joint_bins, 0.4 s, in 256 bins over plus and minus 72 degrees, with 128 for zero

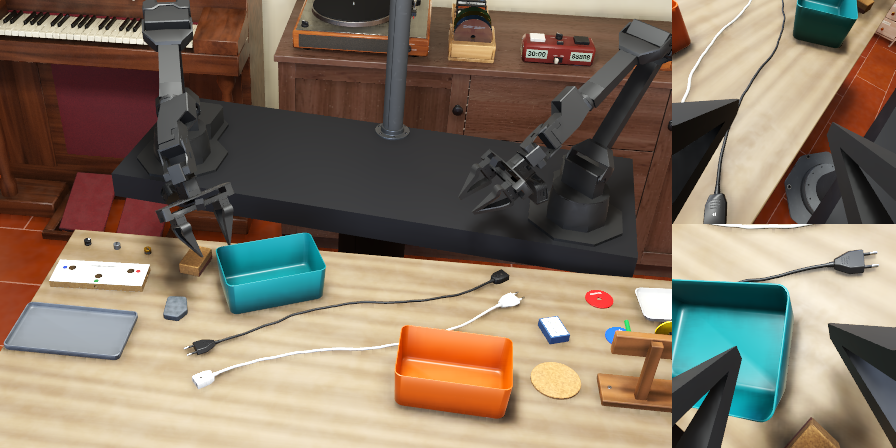R joints 23 15 101 28 38 133, 496 -219 132, 32 45 -83, 79 -62 -4, 59. L joints 40 -34 154 58 13 109, 265 248 168, 47 -64 -60, -84 -54 -8, 60. Camera 1724 316 1137, -79 -19 -58, -25 97 2

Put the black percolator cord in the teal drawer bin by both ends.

121 147 101 138 147 80 229 116 132 128 102 138 154 233
